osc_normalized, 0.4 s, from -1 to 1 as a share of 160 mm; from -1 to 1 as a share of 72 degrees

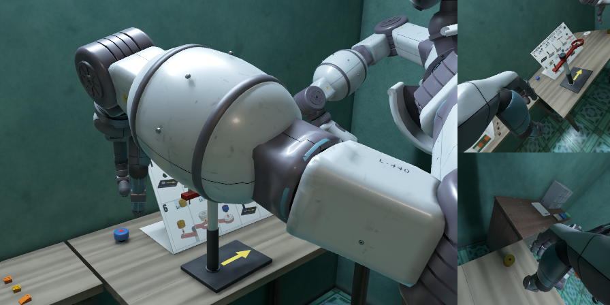R 389 -287 145, 0 0 -100, -98 -20 0, 62, tips 22 17 154, 34 99 155, 9 99 154. L 505 549 339, 0 0 -100, -77 64 0, 60, tips 21 -18 153, 34 -98 155, 9 -99 154. Camera 34 1043 627, 48 -82 -31, -86 -51 1

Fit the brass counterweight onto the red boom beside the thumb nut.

[-0.085, -0.288, -0.328, 0.002, 0.001, -0.306, -0.05, 0.000, 0.000, 0.000, 0.000, 0.000, 0.000, 0.000, 0.000, 0.000, 0.003, -0.004, 0.000, 0.000, 0.000, 0.000, -0.01, 0.000, 0.000, 0.000, 0.000, 0.000, 0.000, 0.000, 0.000, 0.000]
